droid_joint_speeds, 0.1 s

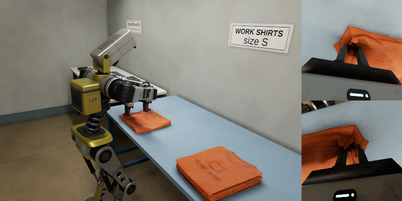R joints 73 -17 -98 68 -106 73 -81, 353 195 29, 3 14 -99, 19 97 14, 30. L joints 73 30 -87 75 76 -81 -145, 518 165 29, 0 2 -100, -19 -98 -2, 30. Torso joints 416. Base. Camera -574 -1118 724, 63 70 -34, 75 -66 2

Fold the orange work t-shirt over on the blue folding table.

[-0.04, -0.02, 0.00, -0.03, -0.06, -0.13, 0.01, 0.72, 0.03, 0.03, -0.06, 0.05, -0.13, -0.01, 0.06, 0.72, 0.000, 0.000, 0.000, 0.00]
